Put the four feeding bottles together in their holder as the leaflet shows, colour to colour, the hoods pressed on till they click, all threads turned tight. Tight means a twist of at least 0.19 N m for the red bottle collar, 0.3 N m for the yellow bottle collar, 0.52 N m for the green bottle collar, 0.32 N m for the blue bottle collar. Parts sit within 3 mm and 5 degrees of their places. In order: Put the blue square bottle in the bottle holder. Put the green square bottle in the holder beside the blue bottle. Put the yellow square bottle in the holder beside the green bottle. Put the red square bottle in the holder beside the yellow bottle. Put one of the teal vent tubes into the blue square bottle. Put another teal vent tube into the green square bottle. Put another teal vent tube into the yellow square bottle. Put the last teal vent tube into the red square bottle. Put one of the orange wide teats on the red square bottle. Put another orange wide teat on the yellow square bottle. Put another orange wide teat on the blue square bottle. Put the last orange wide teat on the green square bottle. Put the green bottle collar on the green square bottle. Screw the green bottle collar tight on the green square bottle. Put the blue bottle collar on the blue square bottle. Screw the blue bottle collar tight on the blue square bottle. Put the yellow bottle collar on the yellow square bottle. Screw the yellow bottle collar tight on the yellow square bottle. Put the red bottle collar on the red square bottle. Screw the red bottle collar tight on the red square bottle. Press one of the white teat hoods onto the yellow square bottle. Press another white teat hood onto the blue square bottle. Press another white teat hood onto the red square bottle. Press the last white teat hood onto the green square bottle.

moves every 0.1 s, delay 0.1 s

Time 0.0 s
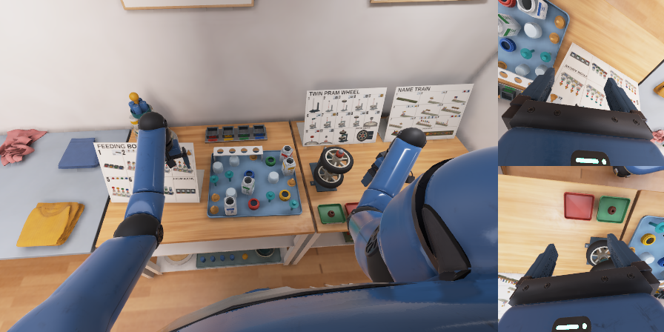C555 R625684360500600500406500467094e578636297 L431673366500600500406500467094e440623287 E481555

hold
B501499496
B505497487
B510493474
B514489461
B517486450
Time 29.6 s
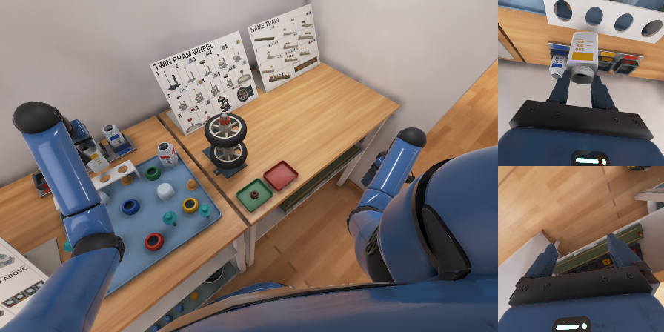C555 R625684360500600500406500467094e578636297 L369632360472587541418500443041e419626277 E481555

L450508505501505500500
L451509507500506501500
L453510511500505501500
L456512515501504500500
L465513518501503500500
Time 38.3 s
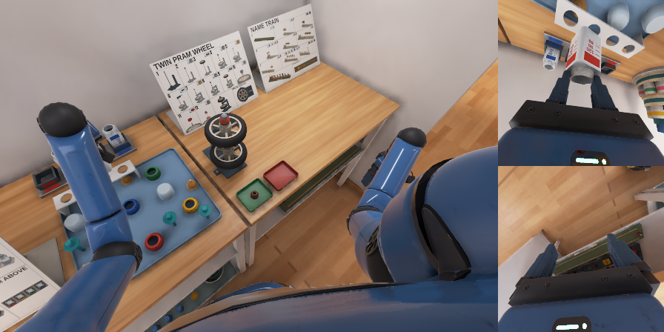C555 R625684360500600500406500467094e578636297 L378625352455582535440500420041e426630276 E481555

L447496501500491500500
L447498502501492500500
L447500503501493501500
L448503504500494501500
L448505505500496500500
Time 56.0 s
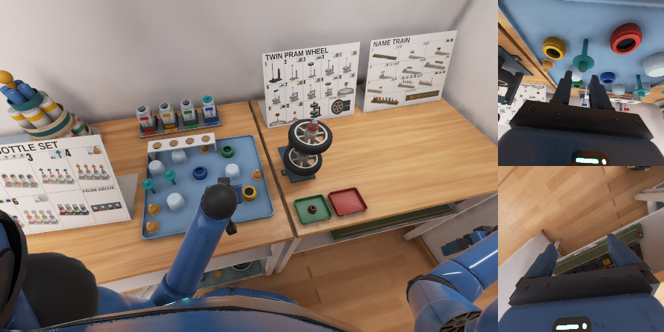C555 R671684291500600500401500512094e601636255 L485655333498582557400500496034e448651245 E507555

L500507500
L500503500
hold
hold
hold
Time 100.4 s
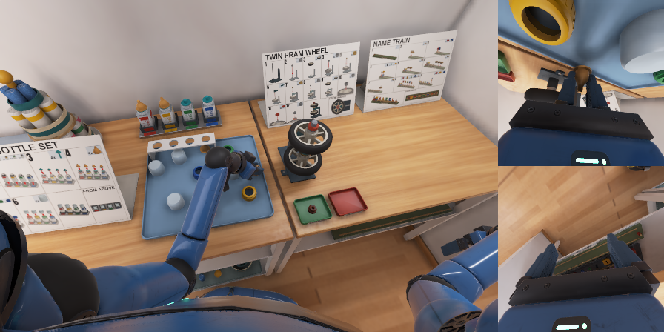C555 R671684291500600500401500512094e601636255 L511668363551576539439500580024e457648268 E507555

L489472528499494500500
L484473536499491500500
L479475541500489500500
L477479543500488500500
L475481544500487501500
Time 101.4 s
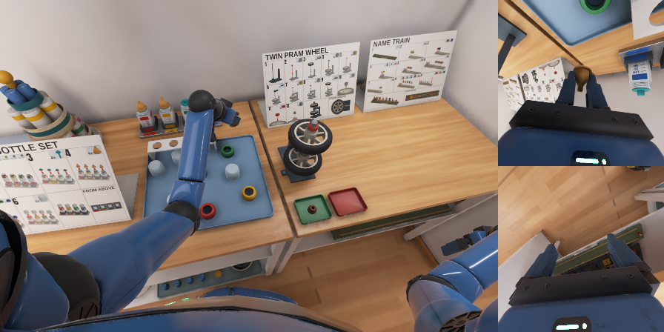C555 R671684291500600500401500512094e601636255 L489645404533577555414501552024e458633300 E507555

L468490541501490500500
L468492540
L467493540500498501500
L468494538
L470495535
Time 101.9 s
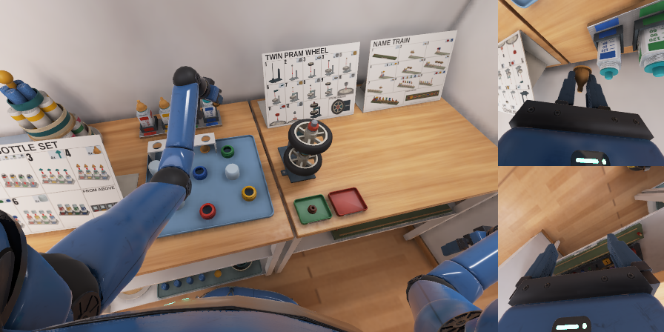C555 R671684291500600500401500512094e601636255 L470640429525577559408500539024e453619316 E507555

L475498528
L482500520
L490502512
L496503507
L499502503
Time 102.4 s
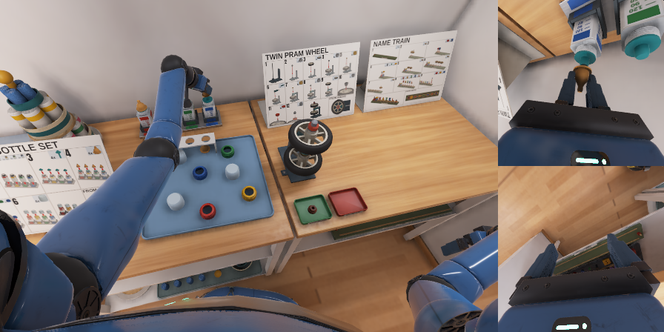C555 R671684291500600500401500512094e601636255 L459640441525577559408500539024e447603327 E507555

hold
hold
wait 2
L500505500501500499500
L500510500
L500512499
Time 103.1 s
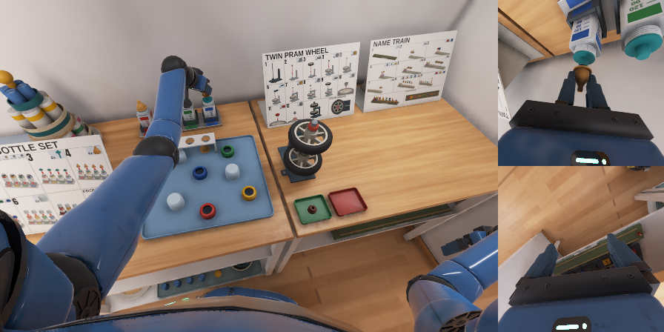C555 R671684291500600500401500512094e601636255 L459641442525576559408500539024e447603327 E507555

L500509499
L500508499
L500510500
L500511500
L500511500499500500520
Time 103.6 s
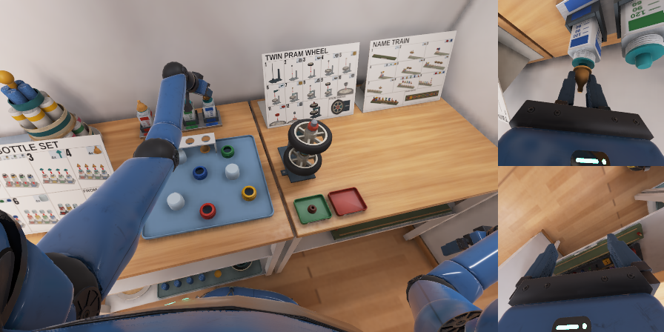C555 R671684291500600500401500512094e600636256 L459644443525575561408500539024e447604328 E507555

hold
hold
hold
hold
hold
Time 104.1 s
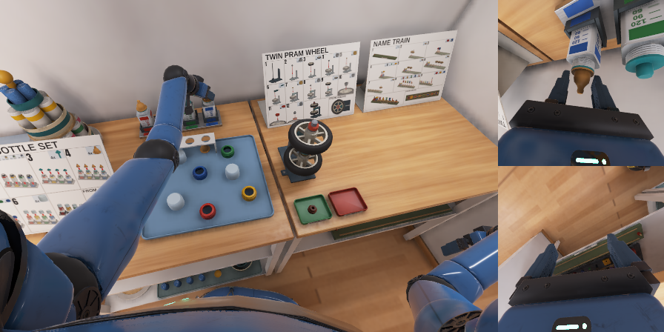C555 R671684291500600500401500512094e601636255 L459647442525576560408500539043e447604326 E507555

hold
hold
hold
hold
L498496494
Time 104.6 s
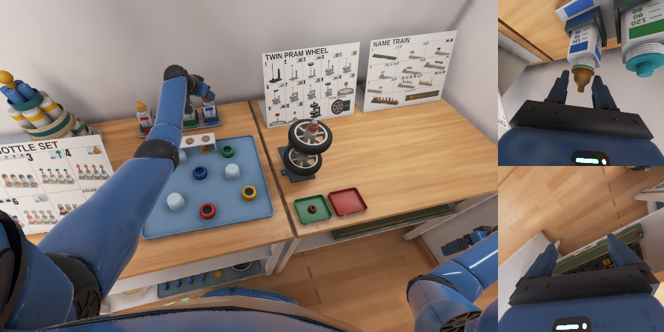C555 R671684291500600500401500512094e601636255 L459647442525576560408500539044e447604327 E507555

L496493486
L496493478
L497494472500498500494
L499497465502494499500
L501500458504490498500
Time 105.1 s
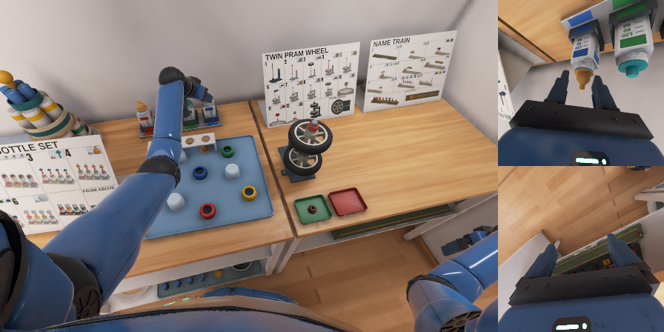C555 R671684291500600500401500512094e601636255 L458644433524576560407500537044e447615319 E507555

L502505453505487498500
L503508452506485499500
L504512452507484499500
L504515453507484499500
L502519455507483500500
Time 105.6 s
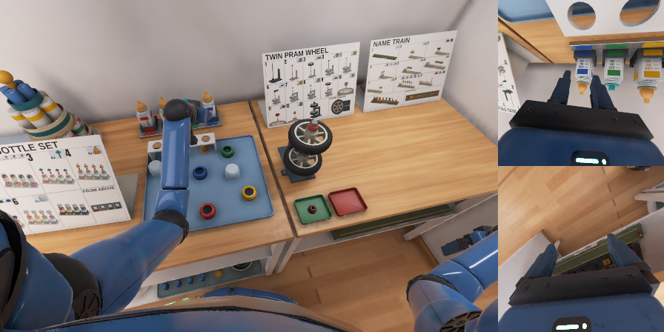C555 R671684291500600500401500512094e601636255 L459647408510568572401500513038e451639292 E507555

L501523457506483500500
L501524464505486500500
L500523473505490501500
L500520483503493501500
L500517490502494500500
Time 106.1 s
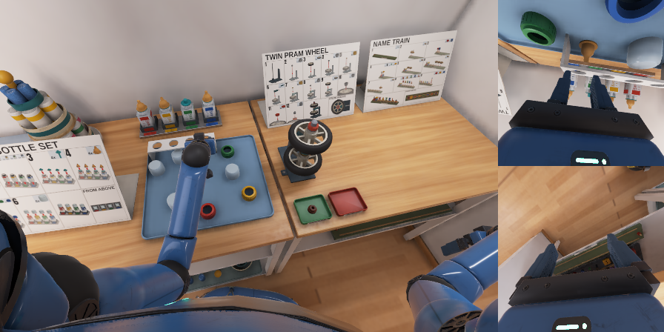C555 R671684291500600500401500512094e601636256 L459658387489560579401500486038e453649265 E507555

L500515495502496500500
L499513497501497500500
L499508499
hold
hold
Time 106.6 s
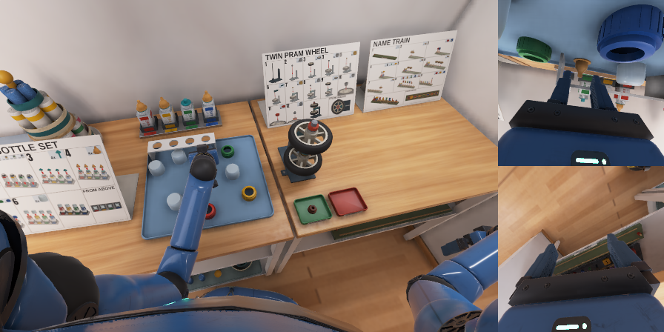C555 R671684291500600500401500512094e601636255 L459666384483558580402500479038e452650260 E507555

hold
hold
L497507511
L495515521
L494516522500499501500
L495513518500500501484
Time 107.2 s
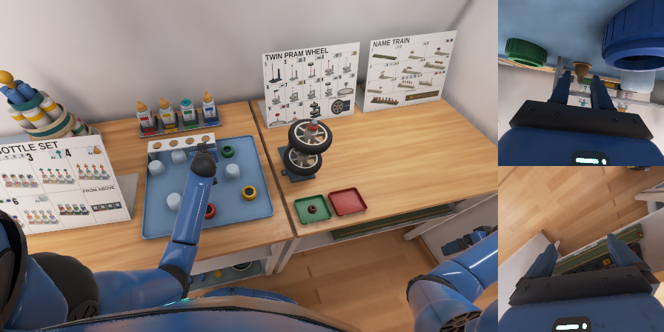C555 R671684291500600500401500512094e601636256 L458669389483558580402500479038e453649264 E507555

L498508512500500500500
L499504506
L499502502
hold
hold
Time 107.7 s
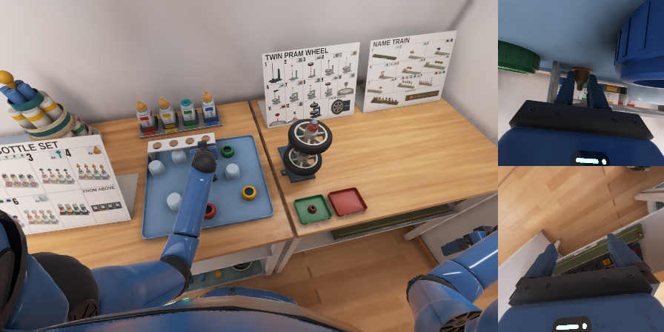C555 R671684291500600500401500512094e601636256 L457673395482557580402500479026e453648269 E507555

hold
hold
hold
L501499492
L503497484
L504495481
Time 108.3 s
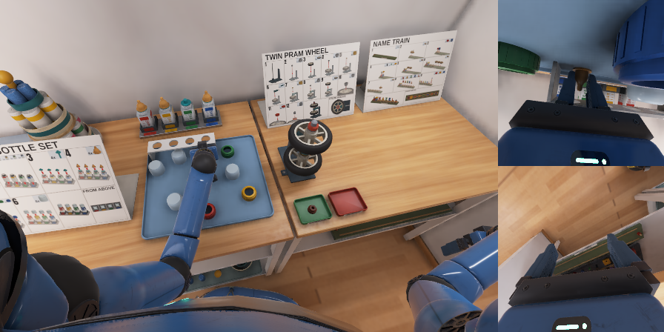C555 R671684291500600500401500512094e601636256 L457673394482557580402500478024e453648268 E507555

L504495481
L504497484
L503498487
L502499488
L502498489
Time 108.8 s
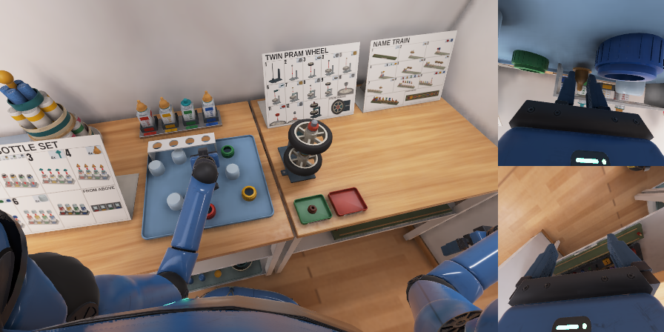C555 R671684291500600500401500512094e601636256 L459671384482558580402500478024e452650260 E507555

L502493493
L501487497
L500482497
L500478496
L499475497
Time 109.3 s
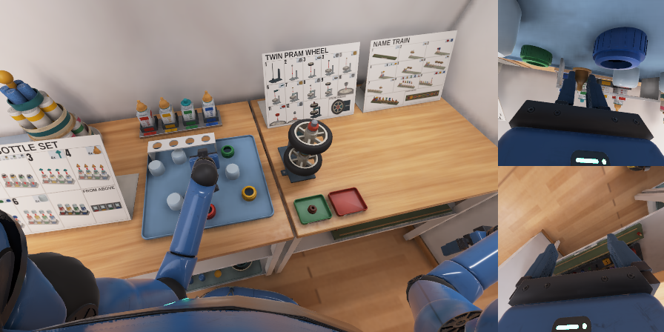C555 R671684291500600500401500512094e601636255 L460666380482558580402500478024e452650257 E507555

L497472501
L494470508
L491470515
L488471525
L484472533
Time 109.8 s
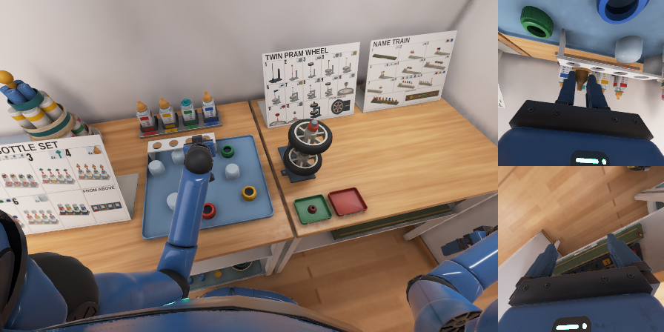C555 R671684291500600500401500512094e601636256 L457651383482557580402500478024e453649264 E507555

L482476539
L481481542
L481485544
L481488545
L482492546
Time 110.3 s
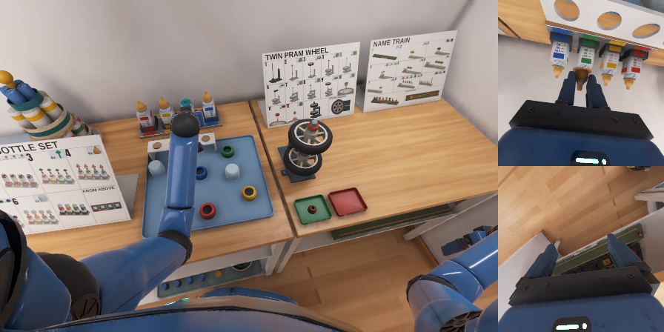C555 R671684291500600500401500512094e601636255 L448639404482558580402500478024e453642287 E507555

L482496546
L483500544
L486503539
L490505529
L494505520
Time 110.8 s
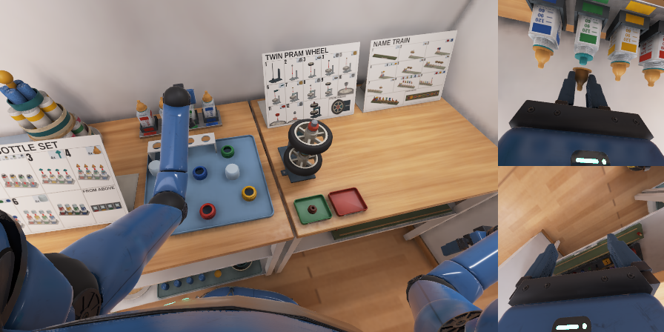C555 R671684291500600500401500512094e601636255 L438637429482558580402500478024e449629306 E507555

L497505512
L499504506
L499502502
hold
L500500500
